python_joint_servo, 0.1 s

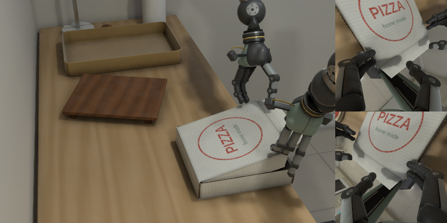R joints 95 61 -108 138 -48 -1 -134, 369 -103 142, 3 52 -85, 46 -77 -45, 70, tips 0 -44 145, 23 43 146, 0 44 146, -23 103 129. L joints 89 56 -100 137 -52 -4 -130, 370 74 144, 3 -52 -86, -46 -77 45, 70, tips 0 45 145, 23 -43 147, 0 -43 147, -23 -102 129. Torso joints 793. Base. Camera 840 849 791, -18 -81 -56, -97 22 -1
right.servo_j([1.664, 1.070, -1.893, 2.403, -0.834, -0.026, -2.347])
right.gripper.move(0.070)
right.move_thumb(0.000, -0.044, 0.145)
right.move_index(0.023, 0.043, 0.146)
right.move_middle(0.000, 0.044, 0.146)
right.move_ring(-0.023, 0.103, 0.129)
left.servo_j([1.551, 0.978, -1.742, 2.390, -0.906, -0.070, -2.270])
left.gripper.move(0.070)
left.move_thumb(0.000, 0.045, 0.145)
left.move_index(0.023, -0.043, 0.147)
left.move_middle(0.000, -0.043, 0.147)
left.move_ring(-0.023, -0.102, 0.129)
torso.move(0.793)
base.move(0.000, 0.000, 0.000)

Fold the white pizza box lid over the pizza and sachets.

right.servo_j([1.656, 1.132, -1.900, 2.388, -0.835, 0.018, -2.421])
right.move_thumb(0.000, -0.045, 0.145)
right.move_middle(0.000, 0.043, 0.146)
left.servo_j([1.536, 1.047, -1.748, 2.380, -0.895, -0.027, -2.359])
left.move_thumb(0.000, 0.044, 0.145)
left.move_middle(0.000, -0.042, 0.147)
